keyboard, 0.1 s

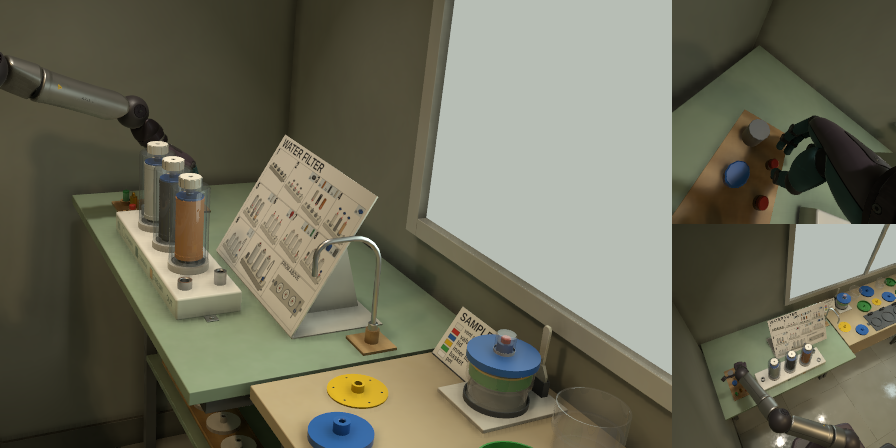R -334 694 1984, -1 100 0, 93 0 36, 28, tips 15 25 125, 24 68 126, 6 68 125, -10 40 66, -22 39 59. Base. Camera 744, 3 35 94, 100 -8 0

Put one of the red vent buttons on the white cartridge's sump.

> f8 s1 l1
